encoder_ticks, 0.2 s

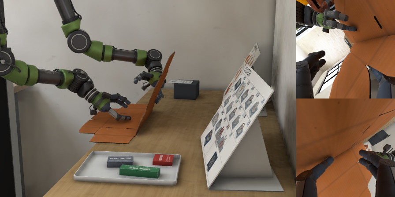R joints -56 -6 83 -51 -62 1, 444 108 914, 72 54 -43, -32 81 49, 62, tips 0 -38 145, 12 41 146, -12 41 146. L joints 22 12 68 51 -81 -150, 517 177 989, -12 -97 -20, 66 7 -75, 100, tips 0 60 145, 12 -57 147, -12 -57 147. Torso joints 796. Base. Camera 904 -1537 1367, -21 95 -23, 98 22 -1
1413,1977,2991,1465,1348,2055,62,0,-38,145,12,41,146,-12,41,146,2299,2189,2822,2634,1122,341,100,0,60,145,12,-57,147,-12,-57,147,796,0,0,2048

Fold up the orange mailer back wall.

1421,1980,2979,1481,1363,2052,77,0,-54,146,12,41,147,-12,41,147,2337,2105,2901,2706,1142,258,84,0,53,147,12,-58,147,-12,-58,147,795,0,0,2048
